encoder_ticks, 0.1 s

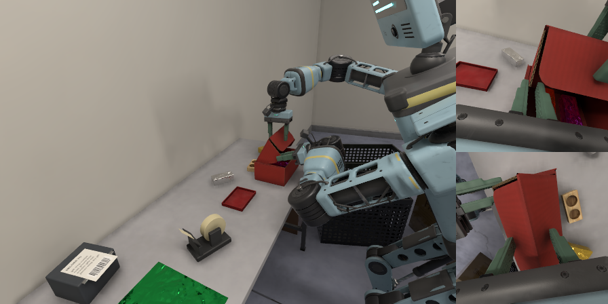R joints 135 27 -110 87 106 -79 -32, 556 -144 184, -1 0 -100, 100 -3 -1, 59. L joints 80 5 -85 107 -17 -99 82, 516 -58 130, 94 -1 -35, -1 -100 0, 14. Torso joints 394. Base. Camera 247 804 565, 47 -78 -41, -87 -49 -7
3581,2358,792,3043,3259,1150,1680,59,2959,2102,1079,3260,1855,917,2978,14,394,0,0,2048

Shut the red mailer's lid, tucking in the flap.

3581,2358,789,3045,3252,1154,1683,58,2951,2102,1076,3302,1846,887,2964,14,394,0,0,2048
